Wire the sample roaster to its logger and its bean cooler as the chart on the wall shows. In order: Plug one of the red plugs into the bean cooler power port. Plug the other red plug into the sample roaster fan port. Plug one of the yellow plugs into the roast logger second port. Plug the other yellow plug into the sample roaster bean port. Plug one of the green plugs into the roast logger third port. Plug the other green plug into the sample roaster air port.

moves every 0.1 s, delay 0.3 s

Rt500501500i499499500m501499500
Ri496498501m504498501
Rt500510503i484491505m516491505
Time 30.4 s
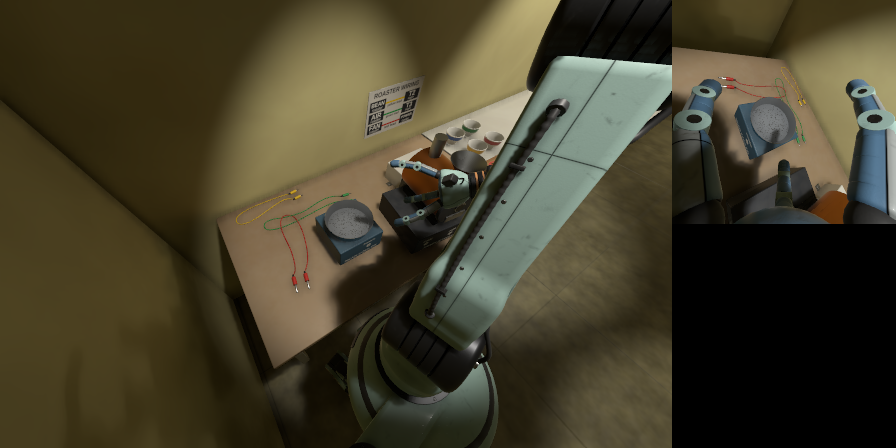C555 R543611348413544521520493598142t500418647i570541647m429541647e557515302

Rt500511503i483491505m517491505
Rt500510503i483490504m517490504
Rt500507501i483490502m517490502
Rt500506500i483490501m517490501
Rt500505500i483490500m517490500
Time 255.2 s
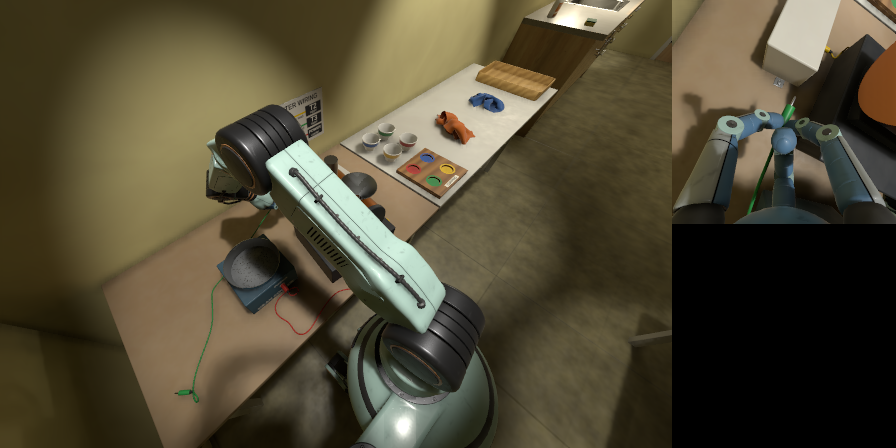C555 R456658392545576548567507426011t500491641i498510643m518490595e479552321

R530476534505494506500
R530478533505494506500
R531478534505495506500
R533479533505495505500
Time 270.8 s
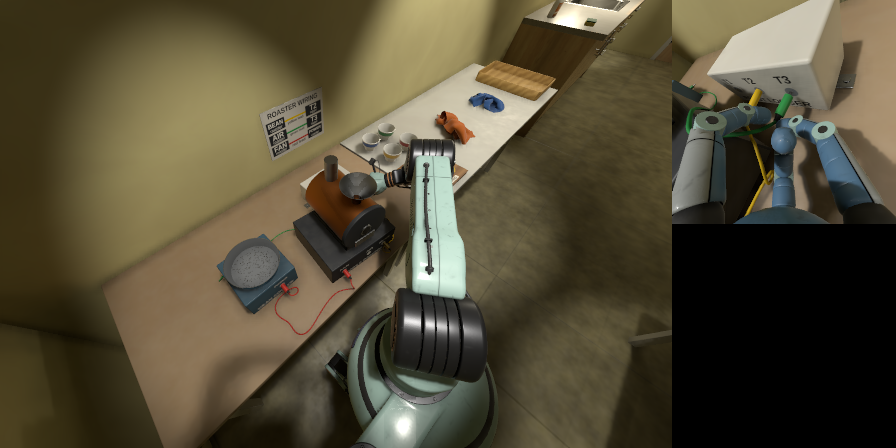C555 R519683423411544511544579543015t500475640i500500642m518490595e556593358

Ri503499500
Ri491497496
Ri487497495
Ri486499495
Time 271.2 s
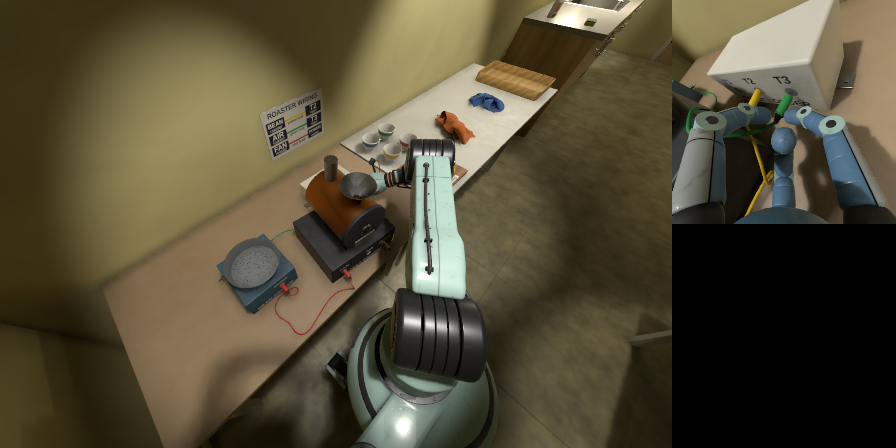C555 R519683423411544511544579543022t500475640i512502645m518490595e556593358

Ri486499494
Ri489497494
R500502501i500498499
R501503501i506499503
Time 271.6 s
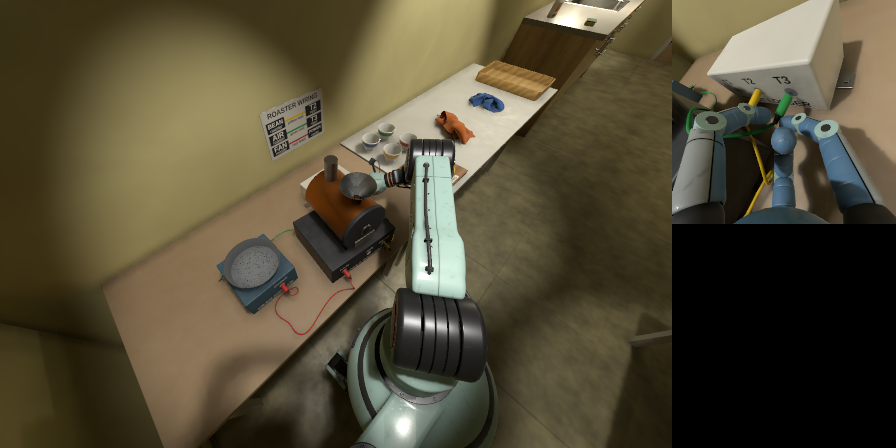C555 R519683423411544511544579543016t500475640i497502640m518490595e556593358

R501504501i508501504
R502503501
R501502501
hold
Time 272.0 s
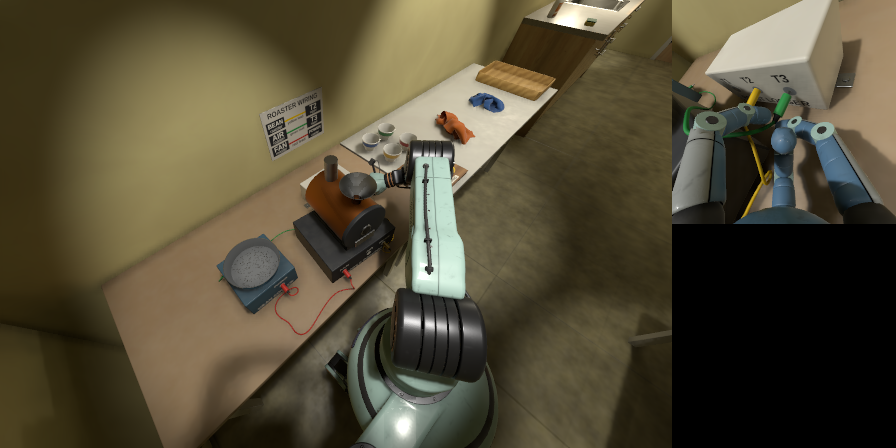C555 R519684423411544511544579543015t500475640i498500640m518490595e557595358

hold
hold
R499498499
R499497498
R498497498
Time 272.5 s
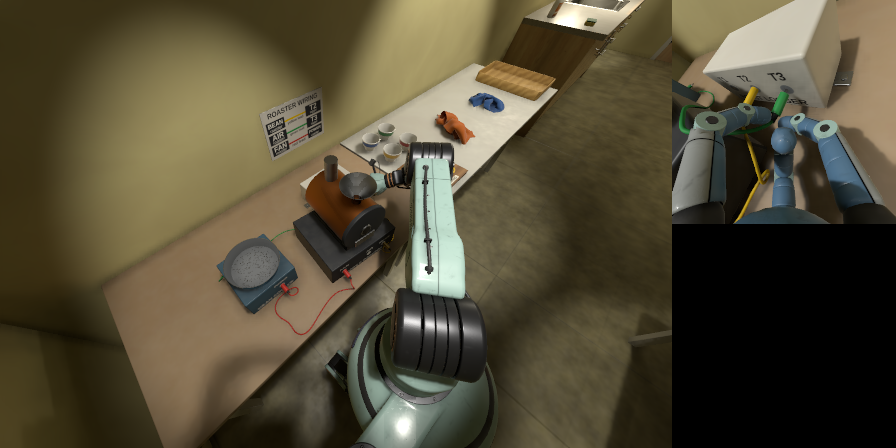C555 R519684424411544511544579543015t500475640i500501641m518490595e557595358

R498497498
hold
Ri500499500
Ri501498500
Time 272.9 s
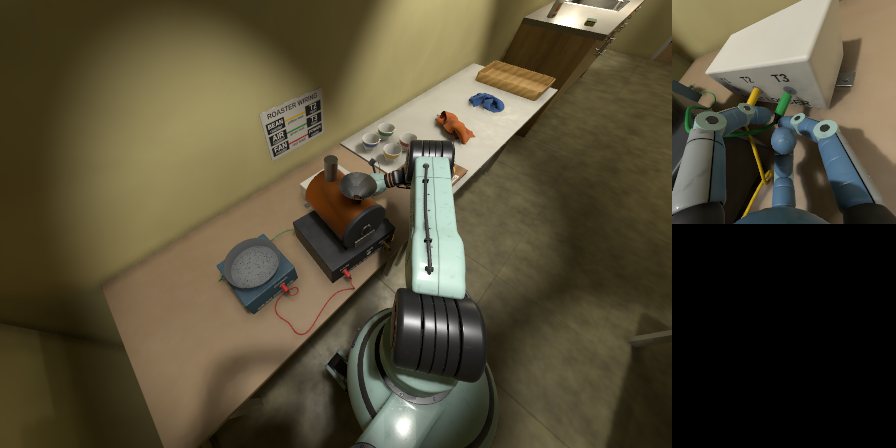C555 R519683423411544511544579542015t500475640i500501641m518490595e556593358

Ri501497500
Rt500511499i501497499
Rt500510503
Rt500510503
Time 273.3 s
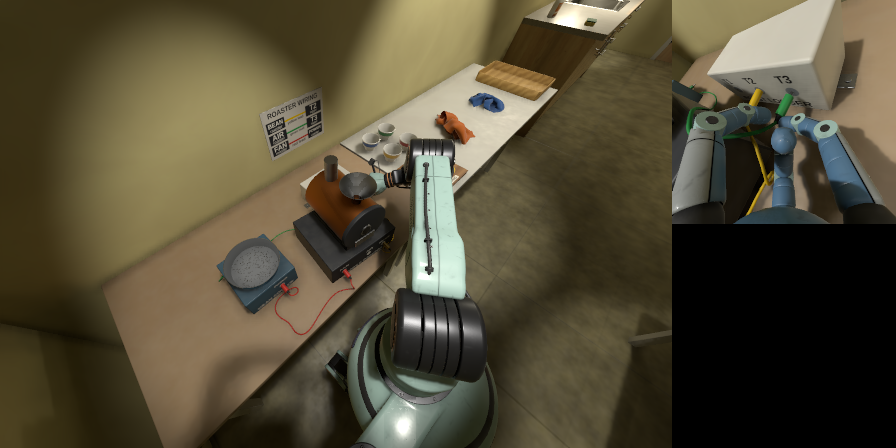C555 R519683423411544511544579543015t500475640i501501642m518490595e556593358

Rt500512501
Rt500515498
Rt500515495i502493499
Ri502488498
